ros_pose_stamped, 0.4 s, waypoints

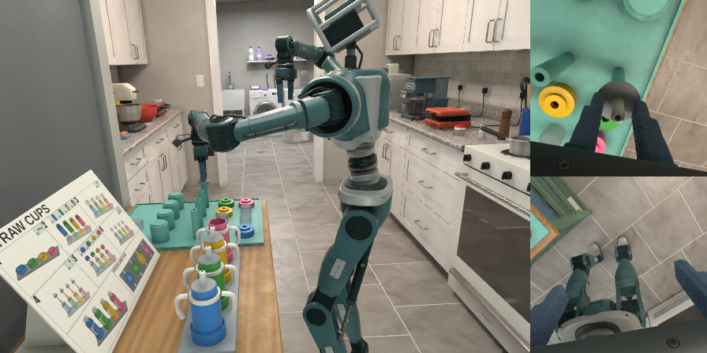R 316 -156 371, 0 0 -100, 0 -100 0, 110. L 510 200 128, 0 0 -100, 48 -88 0, 30. Base. Camera -205 1281 522, 38 -87 -30, -92 -39 -3
right_pose: {position: {x: 0.3161, y: -0.1563, z: 0.3712}, orientation: {x: -1.000, y: 0.000, z: 0.001, w: 0.001}}
right_gripper: {position: 0.1100}
left_pose: {position: {x: 0.5098, y: 0.2002, z: 0.1280}, orientation: {x: -0.969, y: -0.246, z: -0.002, w: 0.002}}
left_gripper: {position: 0.0296}
base: {forward: 0.0000, left: 0.0000, turn_left: 0.000}

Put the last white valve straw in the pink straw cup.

left_gripper: {position: 0.0000}
